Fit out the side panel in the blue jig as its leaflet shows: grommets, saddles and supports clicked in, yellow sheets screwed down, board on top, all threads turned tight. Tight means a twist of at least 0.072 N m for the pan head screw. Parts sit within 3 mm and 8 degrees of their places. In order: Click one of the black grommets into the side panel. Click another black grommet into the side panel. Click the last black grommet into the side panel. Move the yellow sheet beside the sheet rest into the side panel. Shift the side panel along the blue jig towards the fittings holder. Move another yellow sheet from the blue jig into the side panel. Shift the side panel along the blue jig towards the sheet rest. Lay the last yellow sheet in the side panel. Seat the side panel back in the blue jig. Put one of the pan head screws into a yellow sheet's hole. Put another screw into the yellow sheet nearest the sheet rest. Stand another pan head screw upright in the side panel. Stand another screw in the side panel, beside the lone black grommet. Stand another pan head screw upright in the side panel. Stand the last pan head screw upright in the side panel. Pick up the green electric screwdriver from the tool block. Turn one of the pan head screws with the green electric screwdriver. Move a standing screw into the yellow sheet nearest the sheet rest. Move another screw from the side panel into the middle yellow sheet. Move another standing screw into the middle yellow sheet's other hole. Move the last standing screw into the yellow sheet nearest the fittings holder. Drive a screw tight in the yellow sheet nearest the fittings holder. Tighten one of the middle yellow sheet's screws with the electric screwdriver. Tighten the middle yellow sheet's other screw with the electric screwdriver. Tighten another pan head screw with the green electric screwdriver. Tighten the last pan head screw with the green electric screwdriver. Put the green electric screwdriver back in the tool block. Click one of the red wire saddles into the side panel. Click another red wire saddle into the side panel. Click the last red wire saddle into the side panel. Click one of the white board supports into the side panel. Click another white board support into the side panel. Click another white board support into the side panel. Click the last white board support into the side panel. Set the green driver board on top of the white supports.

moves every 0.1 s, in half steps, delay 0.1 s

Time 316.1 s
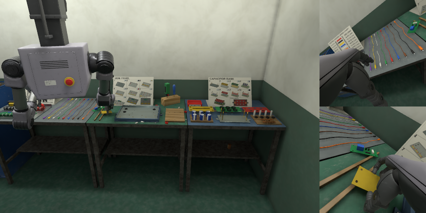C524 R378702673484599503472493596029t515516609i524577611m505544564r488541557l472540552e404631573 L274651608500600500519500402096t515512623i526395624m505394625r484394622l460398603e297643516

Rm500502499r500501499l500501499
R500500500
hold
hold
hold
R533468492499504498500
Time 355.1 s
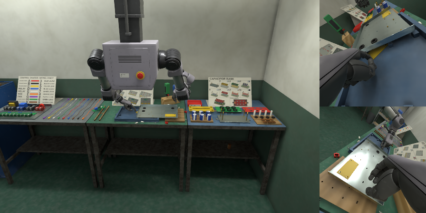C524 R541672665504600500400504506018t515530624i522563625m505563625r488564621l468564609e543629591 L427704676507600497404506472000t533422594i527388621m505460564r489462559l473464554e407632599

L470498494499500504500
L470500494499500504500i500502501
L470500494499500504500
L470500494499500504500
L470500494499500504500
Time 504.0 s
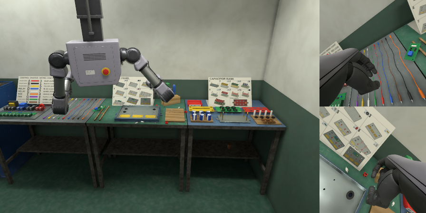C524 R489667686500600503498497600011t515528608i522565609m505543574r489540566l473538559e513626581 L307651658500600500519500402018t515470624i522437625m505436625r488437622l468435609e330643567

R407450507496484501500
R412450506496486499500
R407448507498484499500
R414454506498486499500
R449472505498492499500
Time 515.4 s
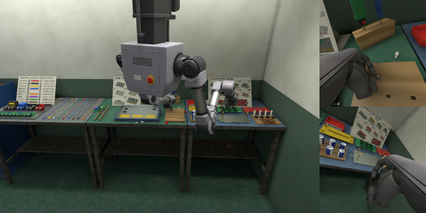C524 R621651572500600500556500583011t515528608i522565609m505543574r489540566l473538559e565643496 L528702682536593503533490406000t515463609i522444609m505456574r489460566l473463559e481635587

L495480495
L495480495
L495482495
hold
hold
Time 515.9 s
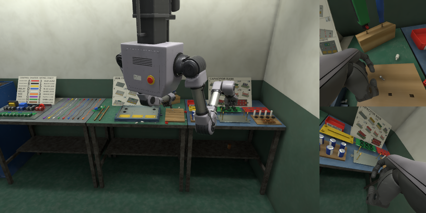C524 R621651572500600500556500583011t515528608i522565609m505543574r489540566l473538559e565643496 L526696680536593503533490406007t515469609i522438610m505456574r489460566l473462559e480637584

L500500500
hold
L499500502499506502500
L501498504499520502500
L502494507500530500500
L502492507501534498500
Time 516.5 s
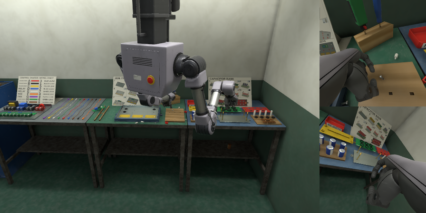C524 R621651571500600500556500583011t515528608i522565609m505543574r489540566l473538559e565643496 L526696680535594500526490404007t515469609i522438610m505456574r489460566l473462559e479637585

L500494506500536500500
L500494506500538500500
L502494507500538500500
L502494507500536500500
L503494505500536500500
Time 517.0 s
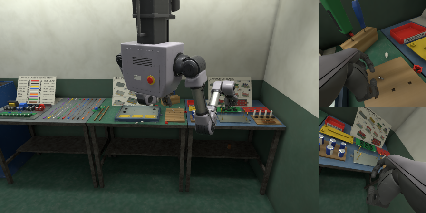C524 R621651572500600500556500583011t515528608i522565609m505543574r489540566l473538559e565643496 L527694682533594488492490401007t515469609i522438610m505456574r489460566l473462559e475636590

L500494506500536500500
L502494507500536500500
L502494507498536499500
L503498505498532499500
L501514504500524500500
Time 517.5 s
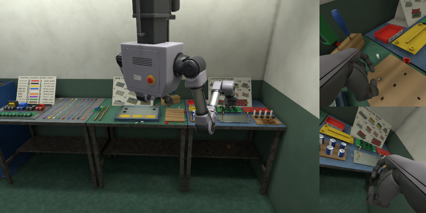C524 R621651572500600500556500583011t515528608i522565609m505543574r489540566l473538559e565643496 L527693683527594477459490409007t515469609i522438610m505456574r489460566l473462559e472633598

L501522502500514500500
L500514500
hold
hold
hold
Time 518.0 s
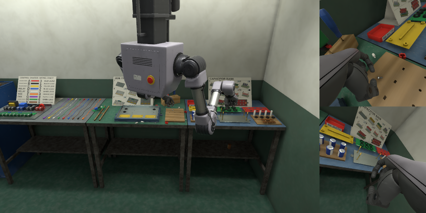C524 R621651572500600500556500583011t515528608i522565609m505543574r489540566l473538559e565643496 L527696683524593474448489415007t515469609i522438610m505456574r489460566l473462559e473630603

L509516498500498500500
L518530496501496498500
L516534496501496498500
L507532498
L501526498
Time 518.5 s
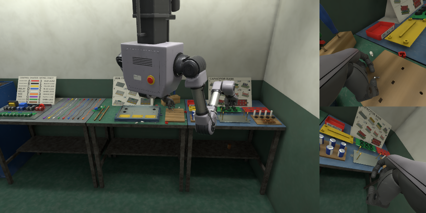C524 R621651571500600500556500583011t515528608i522565609m505543574r489540566l473538559e565643496 L530701683525593474450490414007t515469609i522438610m505456574r489460566l473462559e475628604

L500518500
L500510500
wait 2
Lt500495500i500503500
Lt500493500i499505500
L499504498
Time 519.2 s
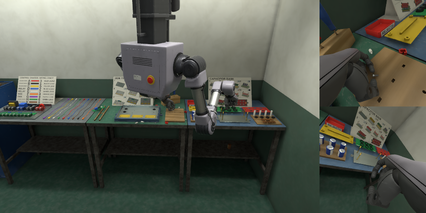C524 R621651572500600500556500583011t515528608i522565609m505543574r489540566l473538559e565643496 L530705683525593475450490414007t515469609i522439609m505456574r489460566l473462559e477627605

Li500505500
Li500505500
hold
Lt500501499i500501499m500500499
Lt500499499m500500497r500500497l500500498
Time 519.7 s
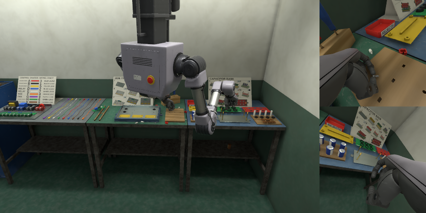C524 R621651572500600500556500583011t515528608i522565609m505543574r489540566l473538559e565643496 L530705683525593475450490414000t516465609i522445610m505456574r489460566l473462559e477627605

Lt500497499i500503499
Lm500500497r500500497l500500497
Lm500500497r500500497
hold
Lm500500497r500499498l500499498
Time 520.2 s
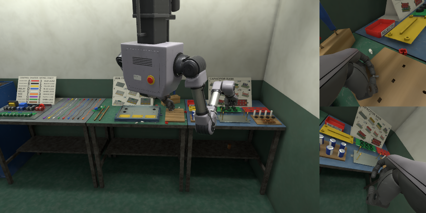C524 R621651572500600500556500583011t515528608i522565609m505543574r489540566l473538559e565643496 L530705683525593475450490414000t515464608i521446609m505456570r489460562l473462556e477627605

L499498498
L501490498
L500476500
L499460502t501497499
L499464502
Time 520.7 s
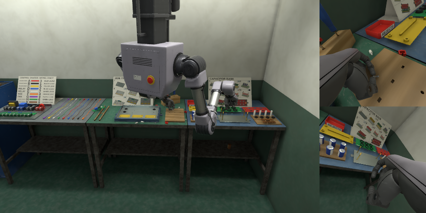C524 R621651572500600500556500583011t515528608i522565609m505543574r489540566l473538559e565643496 L530702683525593475450490414000t515464608i521446610m505456567r488459560l473462555e476628604

L500484500
hold
hold
hold
L457488489502492507500
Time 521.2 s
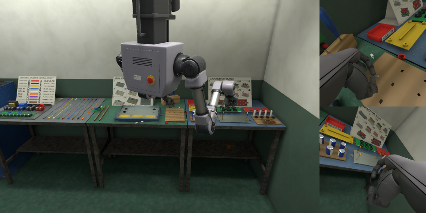C524 R621651572500600500556500583011t515528608i522565609m505543574r489540566l473538559e565643496 L530697683525593475450490414000t515464608i521446610m505456567r488459560l473462555e475629602

L415478478505484514500
L395482466505482514500
L396484471507482514500
L399486474507482514500
L396488473506482516500
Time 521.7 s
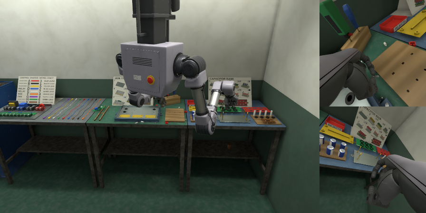C524 R621651572500600500556500583011t515528608i522565609m505543574r489540566l473538559e565643496 L507693677518597483465490407000t515464608i521446610m505456567r488459560l473462555e460639589

L396492471504482516500
L398492471504482516500i500503498
L398492471506482516500
L398494471506482516500
L398496471505482514500
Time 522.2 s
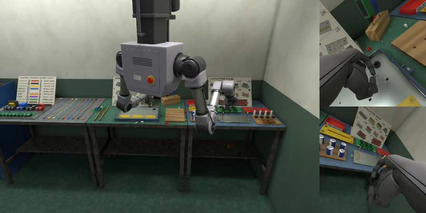C524 R621651572500600500556500583011t515528608i522565609m505543574r489540566l473538559e565643496 L478690669506599491483492402000t515464608i521446610m505456567r488459560l473462555e439642577

L399498474505482514500
L397500473506482516500
L401500474506482516500
L402502472506482516500
L399504474506482516500
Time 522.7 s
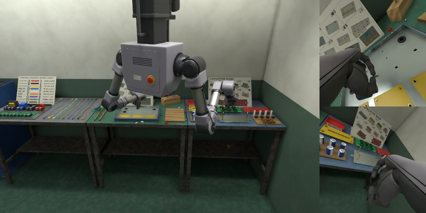C524 R621651571500600500556500583011t515528608i522565609m505543574r489540566l473538559e565643496 L452690663494600496500496400000t515464608i521446610m505456567r488459560l473462555e416637568

L397506473506482516500
L399506474507482514500
L402512472507482514500
L412520475505484514500
L442532485504490509500
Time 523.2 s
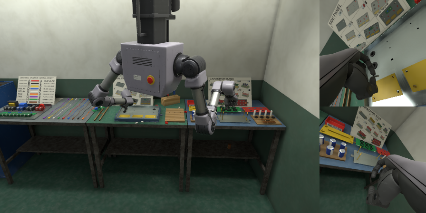C524 R621651572500600500556500583011t515528608i522565609m505543574r489540566l473538559e565643496 L421692655479598500518504402000t515464608i521446610m505456567r488459560l473462555e396625563

L475538493501496504500
L495530497
L500518500
hold
L500502500
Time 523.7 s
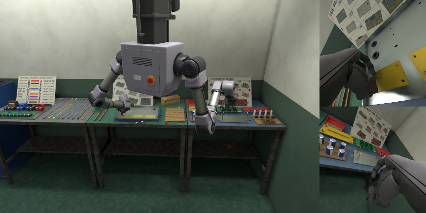C524 R621651572500600500556500583011t515528608i522565609m505543574r489540566l473538559e565643496 L416699653477597500521505402000t515464608i521446610m505456567r488459560l473462555e396625561

hold
hold
L493494502501500504500
L488490505502500509500
L483492508501500511500
L483498508501500511500
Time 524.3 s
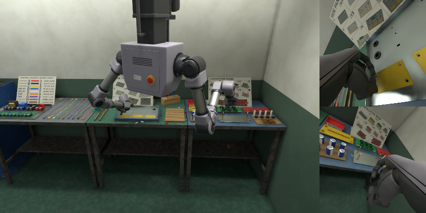C524 R621651572500600500556500583011t515528608i522565609m505543574r489540566l473538559e565643496 L414698654474596501521507402000t515464608i521446610m505456567r488459560l473462555e396625561

L488502505
L494506500
L494508500
L496506501
L498504501
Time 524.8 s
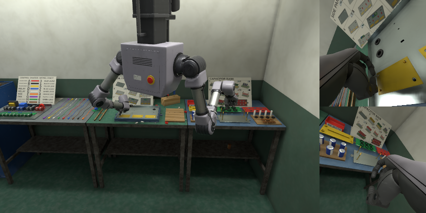C524 R621651572500600500556500583011t515528608i522565609m505543574r489540566l473538559e565643496 L411699655469595501521508403000t515464608i521446610m505456567r488459560l473462555e396626562

hold
L498500499501500504500
L498500499500500508500
L502502499500500515500
L504502499502502523500
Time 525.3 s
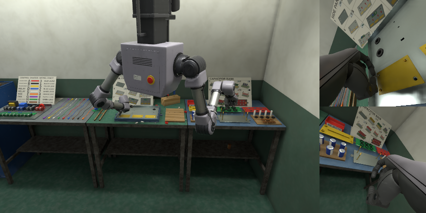C524 R621651572500600500556500583011t515528608i522565609m505543574r489540566l473538559e565643496 L410699655465594501520509402000t515464608i521446610m505456567r488459560l473462555e398627561

L506500500502502532500
L506502500502502533500
L508502500503502534500
L508502500503502534500
L508502500502502532500
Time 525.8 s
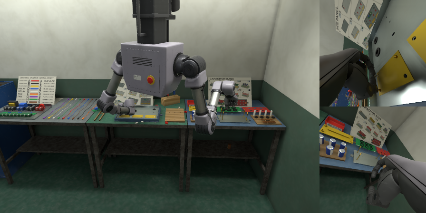C524 R621651572500600500556500583011t515528608i522565609m505543574r489540566l473538559e565643496 L411699655439579504515517403000t515464608i521446610m505456567r488459560l473462555e410635560

L508502502503500530500
L506504502502500525500
L506504500500502516500
L504504501500502508500
L504504501
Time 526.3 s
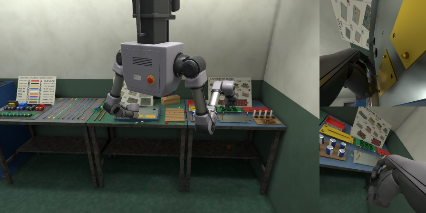C524 R621651572500600500556500583011t515528608i522565609m505543574r489540566l473538559e565643496 L412699655423564506510521403000t515464608i521446610m505456567r488459560l473462555e420640561

hold
hold
L500500500i500501500
Lm500500501
Lt500499500i500501500
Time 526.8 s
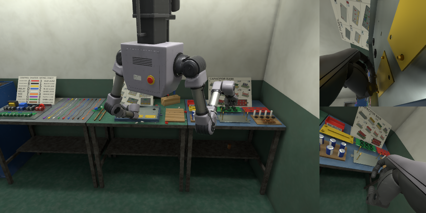C524 R621651572500600500556500583011t515528608i522565609m505543574r489540566l473538559e565643496 L412699656423563506509521403000t516462607i521449608m505456567r488459560l473462555e421640561

hold
Lt500498500i500502500m500500499
L500494500
L500486500
L496484499501500490500t500500499i500499499m500500501
L494486498501498473500t500504500i501494500m500500504r500501503l500500502
L490488499499498465500t500508501i501489501m500500506r500501505l500501504
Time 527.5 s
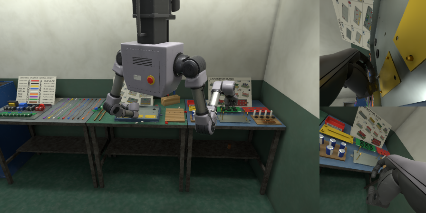C524 R621651572500600500556500583011t515528608i522565609m505543574r489540566l473538559e565643496 L412697655425566506510521403000t516461608i521450609m505456567r488459560l473462555e419639560

L490488499499500463500t500508501i501490501m500500506r500501505l500501505
L490490497501500463500m500500503
L491494496499498463500
L490496497499498463500i500499500
L490494499499500463500
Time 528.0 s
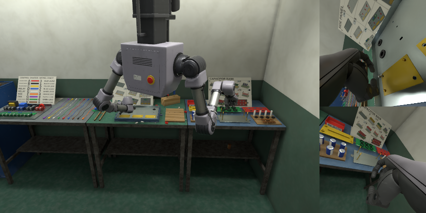C524 R621651571500600500556500583011t515528608i522565609m505543574r489540566l473538559e565643496 L411695655452587505517516403007t516470608i522438609m505456574r489460566l473463560e403630559

L490494497499500463500
L490494497499498463500
L492496498501498473500
hold
hold
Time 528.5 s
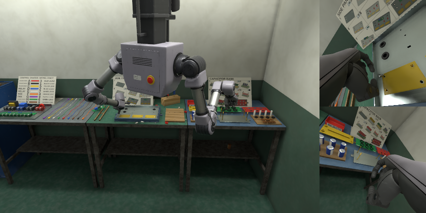C524 R620651572500600500556500583011t515528608i522565609m505543574r489540566l473538559e565643496 L409694654482598505522509403008t516470608i522438609m505456574r489460566l473462560e386615563

hold
L502510509496492499500
L504520516493486496500
L509526513
L503528505498498499500
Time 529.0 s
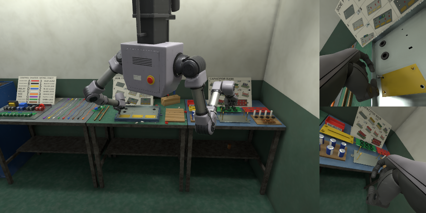C524 R620651571500600500556500583011t515528608i522565609m505543574r489540566l473538559e565643496 L410696655484599503526507404008t516470608i522438609m505456574r489460566l473462560e389618564

L501524498
L501516498
hold
hold
Lt500498501i500502500
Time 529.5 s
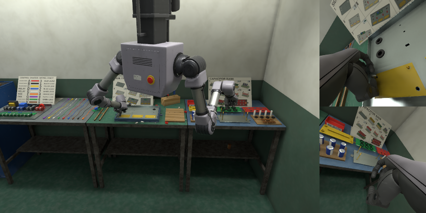C524 R621651572500600500556500583011t515528608i522565609m505543574r489540566l473538559e565643496 L411702656485599501528505404007t515470608i522438609m505456574r489460566l473462560e393623563

Lt500495501i499505500
hold
Li499505500
Lt500498500i499505500
Lt500498500i499505500
